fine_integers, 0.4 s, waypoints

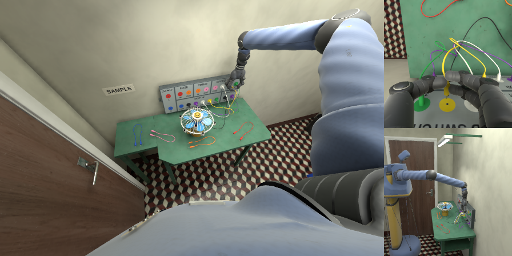R 919 -538 211, 1 1 -100, -1 100 1, 0, tips 0 -13 158, 15 3 159, -15 12 160. Base. Head -12 53. Camera 134 -24 855, 59 -13 -80, -22 -98 0
91929,-53798,21079,-192,31304,104,0,0,-1339,15837,1517,288,15900,-1517,1187,15994,0,0,0,-2178,9177

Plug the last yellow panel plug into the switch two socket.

92538,-53808,20887,-696,31186,-35,0,0,-78,15009,1517,-580,15307,-1517,41,15433,3,5,7,-2173,9175
